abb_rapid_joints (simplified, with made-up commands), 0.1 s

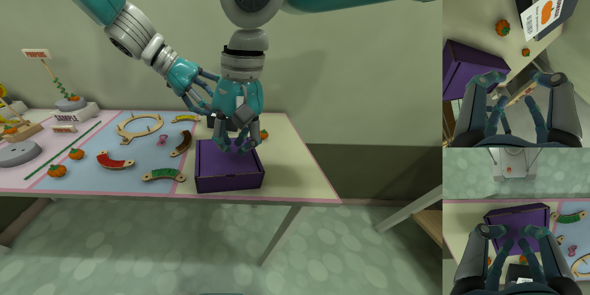R joints 78 26 -80 97 79 -80 44, 391 -23 910, -1 4 -100, 74 68 2, 22, tips 0 -22 122, 14 0 122, 0 14 122, -15 0 122. L joints 105 23 -142 74 -132 -36 144, 530 18 935, 4 -73 -68, 100 2 4, 53, tips 0 37 123, 31 0 123, 0 -30 123, -30 0 123. Torso joints 492. Base. Head 0 40. Camera 161 0 1095, 76 0 -64, 0 -100 0
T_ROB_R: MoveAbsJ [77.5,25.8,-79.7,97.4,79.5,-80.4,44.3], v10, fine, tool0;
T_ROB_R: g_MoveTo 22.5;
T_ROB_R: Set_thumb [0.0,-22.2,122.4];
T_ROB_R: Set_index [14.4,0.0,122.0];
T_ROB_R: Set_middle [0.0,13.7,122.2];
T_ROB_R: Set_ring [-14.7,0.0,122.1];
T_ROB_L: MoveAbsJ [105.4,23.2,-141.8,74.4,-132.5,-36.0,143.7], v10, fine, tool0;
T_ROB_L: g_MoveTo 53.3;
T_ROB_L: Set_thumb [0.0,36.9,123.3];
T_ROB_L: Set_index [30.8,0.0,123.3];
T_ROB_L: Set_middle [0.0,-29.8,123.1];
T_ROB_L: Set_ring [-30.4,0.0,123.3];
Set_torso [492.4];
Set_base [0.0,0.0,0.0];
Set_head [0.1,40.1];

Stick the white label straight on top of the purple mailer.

T_ROB_R: MoveAbsJ [76.3,29.3,-77.9,96.8,82.6,-78.8,51.3], v150, fine, tool0;
T_ROB_R: g_MoveTo 1.2;
T_ROB_R: Set_thumb [0.0,-10.2,117.4];
T_ROB_R: Set_index [-3.6,0.0,112.0];
T_ROB_R: Set_middle [0.0,-4.3,112.2];
T_ROB_R: Set_ring [3.3,0.0,112.1];
T_ROB_L: MoveAbsJ [109.0,21.5,-142.2,78.1,-134.6,-26.4,137.1], v150, fine, tool0;
T_ROB_L: g_MoveTo 47.2;
T_ROB_L: Set_thumb [0.0,35.9,122.3];
T_ROB_L: Set_index [27.8,0.0,122.3];
T_ROB_L: Set_middle [0.0,-27.2,123.1];
T_ROB_L: Set_ring [-27.4,0.0,122.3];
Set_base [-0.2,0.0,0.0];
Set_head [0.1,40.0];
